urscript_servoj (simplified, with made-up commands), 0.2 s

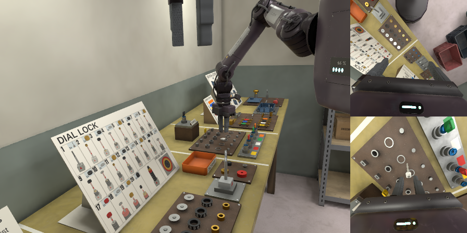R joints 39 118 -100 95 -32 17 58, 107 -652 58, 0 0 -100, -29 96 0, 26. L joints 146 -10 -134 63 -77 72 147, 512 -6 475, 0 0 -100, 0 100 0, 110. Torso joints 799. Base. Camera 674 413 471, -28 -92 -27, -95 31 -6
right: servoj([0.6830, 2.0583, -1.7412, 1.6570, -0.5538, 0.2950, 1.0045])
right: rq_move(195)
left: servoj([2.5542, -0.1757, -2.3399, 1.1008, -1.3486, 1.2613, 2.5739])
left: rq_move(0)
set_torso([0.799])
set_base([0.000, 0.000, 0.0000])

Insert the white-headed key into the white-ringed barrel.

right: servoj([0.6833, 2.0168, -1.7733, 1.6290, -0.5189, 0.2879, 0.9950])
set_base([0.000, 0.000, -0.0003])
